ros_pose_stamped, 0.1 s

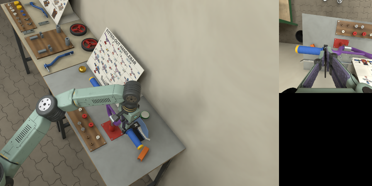R 805 -50 263, 0 0 -100, -12 99 0, 4. Base. Camera 404 -501 1263, 44 45 -78, 82 -56 14
pose: {position: {x: 0.8054, y: -0.0496, z: 0.2631}, orientation: {x: 0.058, y: -0.998, z: 0.001, w: 0.001}}
gripper: {position: 0.0042}
base: {forward: 0.0000, left: 0.0000, turn_left: 0.000}

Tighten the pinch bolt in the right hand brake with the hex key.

pose: {position: {x: 0.8040, y: -0.0467, z: 0.2631}, orientation: {x: 0.306, y: -0.952, z: 0.001, w: 0.001}}
gripper: {position: 0.0000}
